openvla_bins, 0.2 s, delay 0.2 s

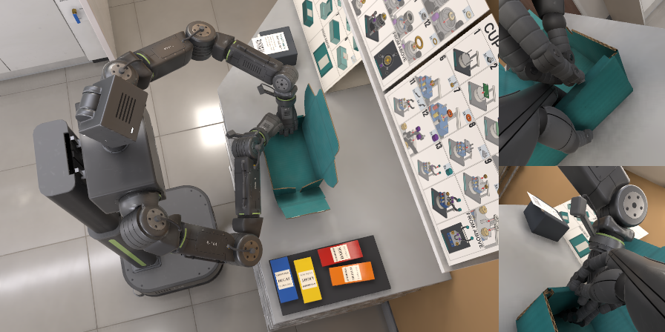R 70 -133 1599, 21 4 98, 53 -85 -8, 0, tips 13 47 102, 23 46 102, 4 38 102, -10 38 102, -23 40 91. L 109 -133 1668, -1 24 97, -12 -96 23, 8, tips 12 -33 103, 17 -54 104, 4 -53 104, -11 -51 102, -23 -53 92. Base. Camera 1534, -1 -35 -94

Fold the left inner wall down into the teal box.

129 125 118 128 128 128 99 128 116 129 127 139 129 128 137 128 128 138 128 129 139 128 128 128 128 128 128 128 0 128 128 128 128 128 128 128 128 128 128 129 127 128 128 128 128 128 128
